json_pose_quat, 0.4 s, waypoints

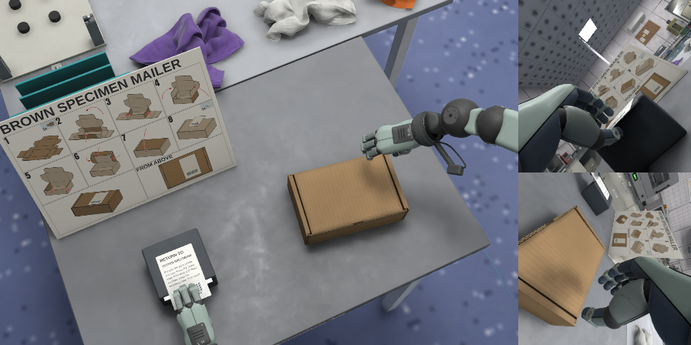R 585 -239 130, 19 -2 -98, 41 91 6, 40, tips 13 13 104, 18 65 105, 4 66 105, -10 66 102. L 530 230 81, 77 -10 -63, -62 8 -78, 18, tips 13 -24 104, 18 -55 105, 3 -54 105, -10 -54 102. Base. Camera 225 228 1287, 36 -18 -92, -49 -87 -2
{"right": {"position": [0.585, -0.239, 0.130], "rotation": [0.096, 0.210, 0.973, 0.012], "gripper": 0.040, "thumb": [0.013, 0.013, 0.104], "index": [0.018, 0.065, 0.105], "middle": [0.004, 0.066, 0.105], "ring": [-0.010, 0.066, 0.102]}, "left": {"position": [0.530, 0.230, 0.081], "rotation": [0.285, -0.596, 0.678, -0.323], "gripper": 0.018, "thumb": [0.013, -0.024, 0.104], "index": [0.018, -0.055, 0.105], "middle": [0.003, -0.054, 0.105], "ring": [-0.010, -0.054, 0.102]}, "base": [0.000, 0.000, 0.000]}

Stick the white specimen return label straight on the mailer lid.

{"left": {"gripper": 0.006, "thumb": [0.013, -0.029, 0.104], "index": [0.018, -0.050, 0.105], "middle": [0.003, -0.046, 0.105], "ring": [-0.010, -0.047, 0.102]}}
